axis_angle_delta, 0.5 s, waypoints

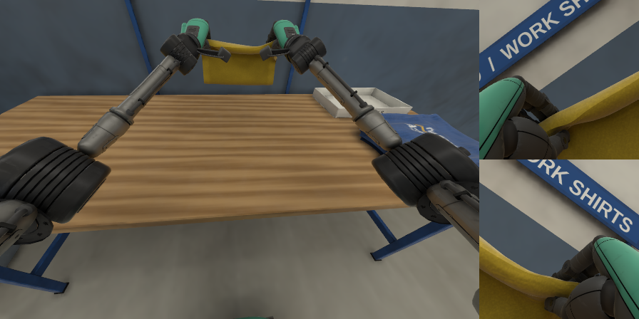R 871 -185 276, 84 11 -53, 52 6 85, 2, tips 15 36 125, 22 53 127, 1 51 126, -12 42 119, -28 49 109. L 870 28 273, 83 -15 -53, -52 11 -85, 4, tips 16 -44 121, 16 -64 126, 3 -62 125, -13 -57 122, -28 -57 109. Base. Head -6 28. Camera 210 -9 375, 72 -9 -69, -10 -99 3

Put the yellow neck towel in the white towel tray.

right position: 0.0 -0.1 0.0; rotation: -0.31 -0.71 -0.63 0.1; gripper: 0.0; thumb: 0.6 4.5 -2.5; index: -0.4 -2.9 -1.5; middle: 0.4 -1.3 -0.8; ring: 0.0 -0.1 0.0; little: 0.0 0.0 0.0
left position: 0.0 0.0 0.0; rotation: -0.46 -0.46 0.76 0.1; gripper: 0.0; thumb: 0.5 -3.0 -1.8; index: 0.4 2.6 -1.0; middle: 0.1 1.3 -0.6; ring: 0.0 0.3 -0.1
base: 3.6 -16.1 -0.1
head: 0.1 0.1
